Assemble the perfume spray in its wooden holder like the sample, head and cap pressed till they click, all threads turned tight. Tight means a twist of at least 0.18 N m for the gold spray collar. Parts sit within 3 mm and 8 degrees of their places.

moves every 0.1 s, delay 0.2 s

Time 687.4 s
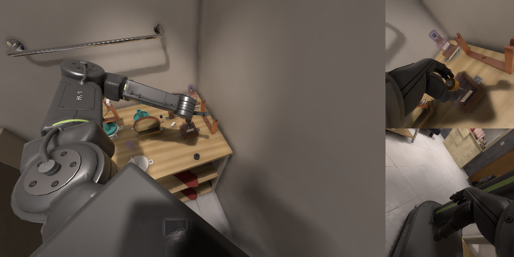C552 R543703188488599505417493444081t513490603i518589604m503590605r489590602l476588586e570604155 L498628365502600499516499401034t513484605i520438605m505437605r492466555l482467549e431554339 E535551

L497496502501455502500t500491500i500508500e557469505
L499497501500467502500t500498499i500502500e539481501
L499499500t500494499i499502500m500504500r500500499l500500499
L499500499500498501500t501491498i499503499m499507499r500500497l500500498
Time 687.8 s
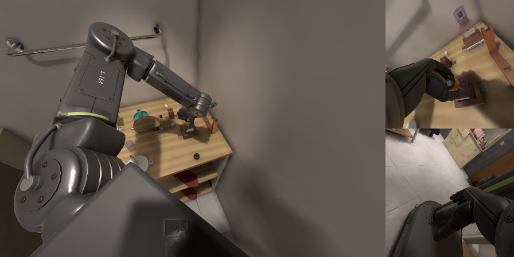C552 R543703188488599505417493444081t513490603i518589604m503590605r489590602l476588586e570604155 L497627366501600500562499421032t513482605i520439605m506437605r492466555l482467550e453537344 E535551

L498500500500523501500t500494499i499502499m500505499
L498500500500546500500i500503499l501500498
L499500499499561500500t500495499i500504500m500502500r499500498l501500498
L499500498499567500500t499492498r499500498e431517488
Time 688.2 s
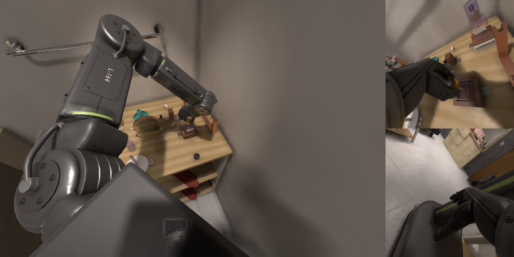C552 R542703188488599505417493444081t513490603i518589604m503590605r489590602l476588586e570604155 L497627366500600500571500430024t513478604i520442605m505441605r492466553l482467548e457535343 E535551

L500500498500569500500t499491498m500503500r500500498l500500498e420532481
L499500499500569499500t499490498i499505499m500504499r500500498l500500498e419539473
L498500500501567499500t500490497m500505498r500500498e430538469
L498499500501566499500t500489497i499506498m500506498r500499498l500499498e447530471
